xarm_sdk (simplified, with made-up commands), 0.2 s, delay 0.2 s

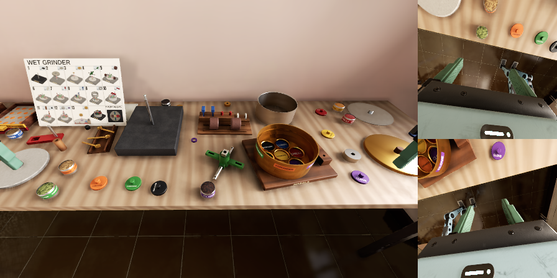R 424 -480 230, 0 0 -100, -1 -100 0, 62. L 422 501 231, 0 0 -100, 0 -100 0, 103. Base. Head 0 44. Camera 167 -1 554, 72 0 -69, 0 -100 0
right.set_servo_cartesian([424.0, -479.8, 230.2, 179.9, 0.3, -0.4])
right.set_gripper_position(483)
left.set_servo_cartesian([421.6, 501.1, 230.6, 179.8, -0.2, -0.2])
left.set_gripper_position(798)
base.move(0.0, 0.0, 0.0)
head.move(0.0, 43.9)

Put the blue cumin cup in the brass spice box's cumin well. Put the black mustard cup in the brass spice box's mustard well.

right.set_servo_cartesian([451.1, -394.4, 210.9, 179.8, -1.0, -0.4])
left.set_servo_cartesian([393.6, 580.5, 186.5, 179.8, 0.4, -0.3])
left.set_gripper_position(479)
base.move(-0.2, 0.0, 0.0)
